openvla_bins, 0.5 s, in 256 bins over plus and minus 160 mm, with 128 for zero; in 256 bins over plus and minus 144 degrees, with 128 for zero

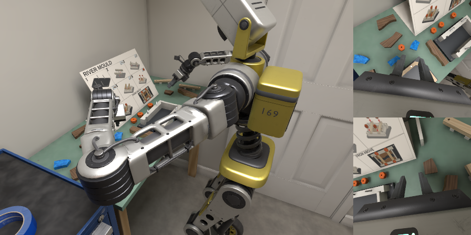R -33 -190 1232, -61 56 56, 41 -37 83, 34. L -247 24 797, -18 36 92, 96 -14 24, 35. Base. Camera 614, 2 -83 -55

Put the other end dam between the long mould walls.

71 91 187 122 127 131 86 128 128 128 128 128 128 80 128 128 128
